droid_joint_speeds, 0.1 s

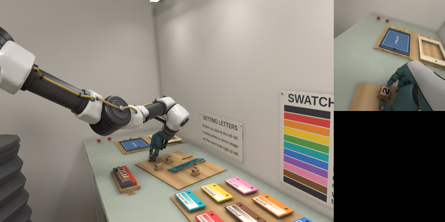R joints 39 35 47 68 -81 -43, 516 -427 33, -16 36 -92, 91 41 0, 23, tips 15 20 125, 15 73 126, 7 43 74, -10 40 66, -21 39 59. Torso joints 423. Base. Camera -500 -644 409, 97 14 -18, 12 -99 -7

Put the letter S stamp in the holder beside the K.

[-0.75, 0.17, 1.05, 0.10, 0.59, 1.13, 0.76, 0.000, 0.000, 0.000, 0.000, 0.000, 0.000, 0.000, 0.000, 0.000, 0.000, 0.000, 0.000, 0.000, 0.000, 0.000, 0.000, 0.000, 0.000, 0.00]
